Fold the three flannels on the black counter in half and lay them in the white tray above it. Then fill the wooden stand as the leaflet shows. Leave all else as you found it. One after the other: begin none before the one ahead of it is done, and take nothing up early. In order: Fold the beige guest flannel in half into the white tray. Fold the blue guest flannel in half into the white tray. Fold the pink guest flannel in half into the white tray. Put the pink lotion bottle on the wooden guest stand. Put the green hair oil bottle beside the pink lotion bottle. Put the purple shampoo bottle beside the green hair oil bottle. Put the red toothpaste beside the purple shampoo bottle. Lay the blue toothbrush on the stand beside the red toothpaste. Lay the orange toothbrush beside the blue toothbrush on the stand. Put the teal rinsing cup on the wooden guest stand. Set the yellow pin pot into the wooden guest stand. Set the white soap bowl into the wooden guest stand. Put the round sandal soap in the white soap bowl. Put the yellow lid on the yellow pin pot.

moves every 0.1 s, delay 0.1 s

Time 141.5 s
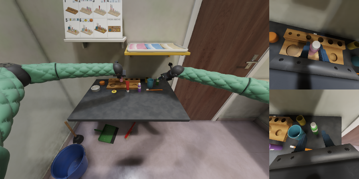C535 R564604442475565572594500534051e667562312 L470601448500564577600501500029e360546339 E500534

L541497520
L541497520
L541498520
L540498521
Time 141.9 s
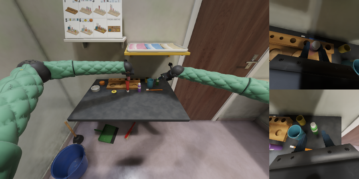C535 R564604442474565572594500534051e666562312 L487600457500564577600501500029e377546349 E500534

L539499520
L537500517e545506517
L528503512
L518505508
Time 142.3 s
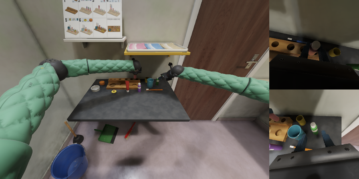C535 R564604442474565572594500534051e666562311 L504601466500564577600501500029e397547357 E500534

L507506503
L501504500
L498501499
hold
